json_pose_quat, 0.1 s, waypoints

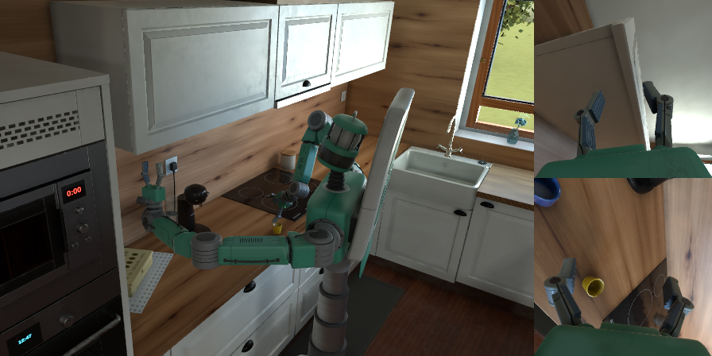R 433 -367 152, 70 -12 -70, 52 -58 62, 116. L 686 245 564, 12 -18 98, -97 19 16, 60. Base. Camera -251 1578 1211, 31 -86 -39, -93 -36 4
{"right": {"position": [0.433, -0.367, 0.152], "rotation": [0.222, 0.833, 0.399, 0.314], "gripper": 0.116}, "left": {"position": [0.686, 0.245, 0.564], "rotation": [0.773, 0.110, -0.011, 0.625], "gripper": 0.060}, "base": [0.000, 0.000, 0.000]}

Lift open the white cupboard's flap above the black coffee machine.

{"right": {"position": [0.430, -0.372, 0.147], "rotation": [0.218, 0.841, 0.373, 0.325]}, "left": {"position": [0.689, 0.254, 0.585], "rotation": [0.775, 0.071, -0.018, 0.627]}}
